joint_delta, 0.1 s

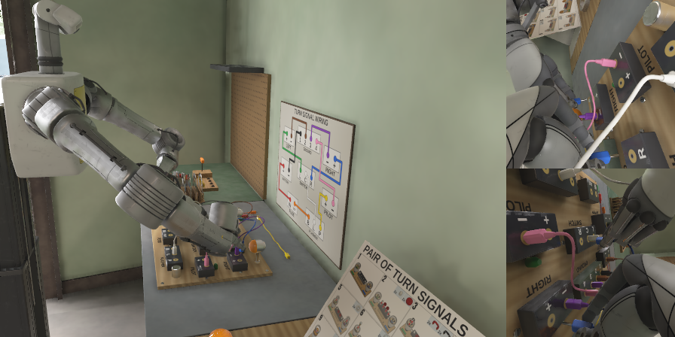R joints 45 62 -85 97 -32 11 33, 585 -170 90, 64 20 -74, -30 95 0, 1, tips 16 38 134, 17 61 135, 7 48 68, -11 46 60. L joints 56 24 -104 113 -9 -79 48, 499 -50 94, 60 29 -74, -43 90 0, 1, tips 16 -38 134, 17 -60 135, 7 -49 68, -11 -46 60. Torso joints 885. Base. Camera 280 -1317 680, 28 92 -27, 96 -28 3

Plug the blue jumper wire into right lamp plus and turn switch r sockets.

R494497503497499499496499t504508498i501491497m500500500r500499501 L492499497490491508503499t502480492i503518492m500501500r500500500 B500500500
